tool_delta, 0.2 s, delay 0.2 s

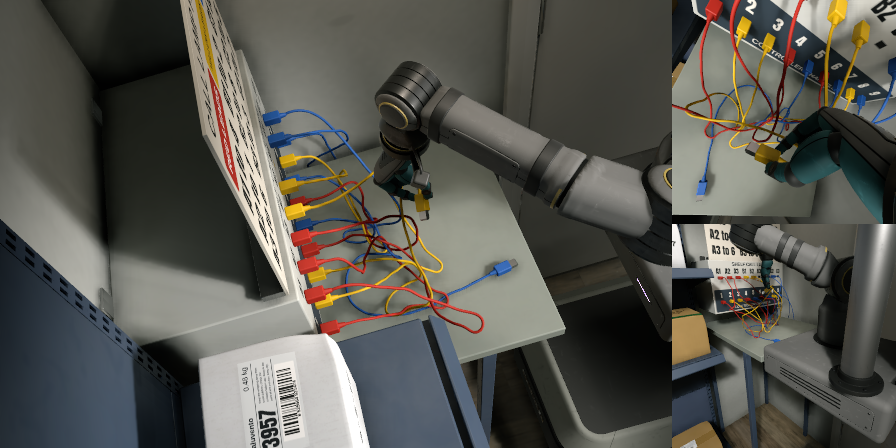R -20 830 559, 48 88 -4, -84 47 25, 5, tips 13 26 104, 13 51 105, 5 38 54. Base. Camera 1883, -14 84 53, 99 17 0

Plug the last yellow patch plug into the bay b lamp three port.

R470523447468529553495t502508498i501491498m500500500 B500500500
